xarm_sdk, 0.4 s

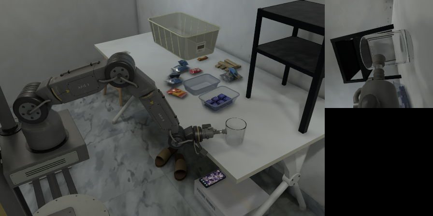R 682 -315 61, 89 -45 6, 5 -2 -100, 0. Base. Camera 61 -972 762, 39 74 -55, 87 -49 -5
arm.set_servo_cartesian([681.5, -315.5, 61.3, -86.7, 0.4, -117.0])
arm.set_gripper_position(0)
base.move(0.0, 0.0, 0.0)

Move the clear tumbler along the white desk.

arm.set_servo_cartesian([681.4, -315.4, 58.4, -87.0, 0.3, -117.0])
arm.set_gripper_position(850)
base.move(0.0, 0.1, 0.0)
